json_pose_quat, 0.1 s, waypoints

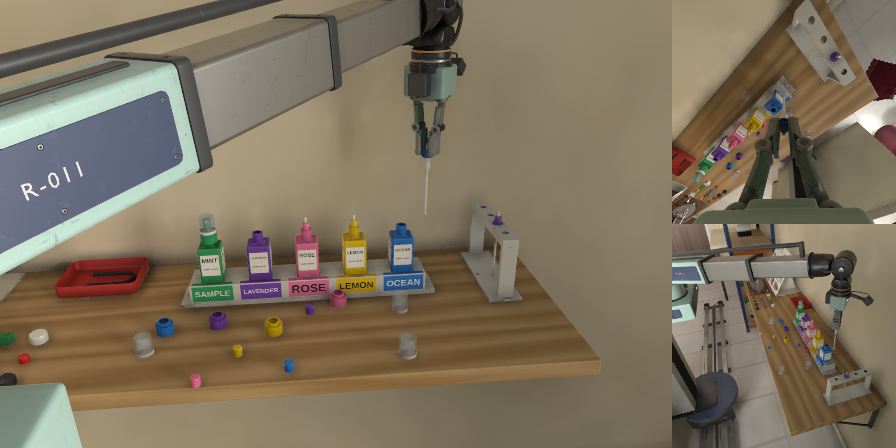R 711 -528 265, 0 0 -100, -64 -77 0, 10. Camera -198 -315 530, 91 -5 -40, -7 -100 -3
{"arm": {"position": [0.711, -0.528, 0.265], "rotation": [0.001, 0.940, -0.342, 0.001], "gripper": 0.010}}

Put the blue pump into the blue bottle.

{"arm": {"position": [0.702, -0.490, 0.265], "rotation": [-0.001, 0.938, -0.346, 0.001], "gripper": 0.000}}
